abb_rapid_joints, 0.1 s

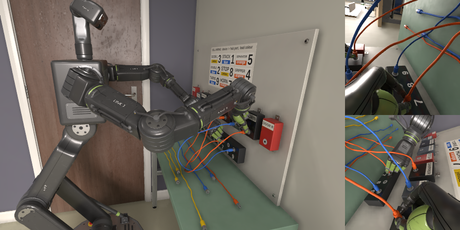R joints 64 46 -44 74 90 -70 -82, 622 -278 232, 54 -4 -84, 5 100 -1, 0, tips 14 36 124, 16 57 125, 6 45 63, -11 43 56, -22 42 52. L joints 93 3 -126 68 59 -8 -3, 622 -94 109, 67 -2 -74, 3 100 0, 0, tips 15 -36 125, 17 -57 126, 7 -45 63, -10 -43 56, -22 -42 51. Torso joints 446. Base. Camera 176 -890 497, 23 93 -29, 97 -24 2
T_ROB_R: MoveAbsJ [64.1,45.7,-43.8,74.2,90.2,-70.1,-81.8], vmax, fine, tool0;
T_ROB_R: g_MoveTo 0.0;
T_ROB_R: Set_thumb [13.7,36.3,123.6];
T_ROB_R: Set_index [16.3,56.8,124.9];
T_ROB_R: Set_middle [6.3,44.7,63.1];
T_ROB_R: Set_ring [-10.5,43.1,56.4];
T_ROB_R: Set_little [-22.1,42.1,51.5];
T_ROB_L: MoveAbsJ [93.1,3.5,-125.6,67.8,59.2,-8.5,-2.8], vmax, fine, tool0;
T_ROB_L: g_MoveTo 0.0;
T_ROB_L: Set_thumb [15.2,-36.1,124.9];
T_ROB_L: Set_index [16.8,-57.5,125.8];
T_ROB_L: Set_middle [6.9,-44.6,63.1];
T_ROB_L: Set_ring [-10.1,-42.7,56.2];
T_ROB_L: Set_little [-22.1,-42.1,51.1];
Set_torso [445.6];
Set_base [0.0,0.0,0.0];

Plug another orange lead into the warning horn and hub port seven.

T_ROB_R: MoveAbsJ [64.9,44.3,-44.0,71.5,90.0,-70.0,-83.3], vmax, fine, tool0;
T_ROB_R: Set_thumb [16.4,59.8,113.9];
T_ROB_R: Set_index [20.6,33.0,113.6];
T_ROB_R: Set_middle [6.2,44.7,63.5];
T_ROB_R: Set_ring [-10.7,43.2,56.1];
T_ROB_R: Set_little [-21.5,41.5,52.3];
T_ROB_L: MoveAbsJ [94.5,1.5,-129.9,65.1,63.3,-5.3,-3.3], vmax, fine, tool0;
T_ROB_L: Set_thumb [16.6,-64.4,113.0];
T_ROB_L: Set_index [21.2,-29.8,111.9];
T_ROB_L: Set_middle [6.8,-44.6,63.4];
T_ROB_L: Set_ring [-10.3,-43.1,56.5];
T_ROB_L: Set_little [-21.3,-41.6,51.6];
Set_base [0.2,0.0,0.0];
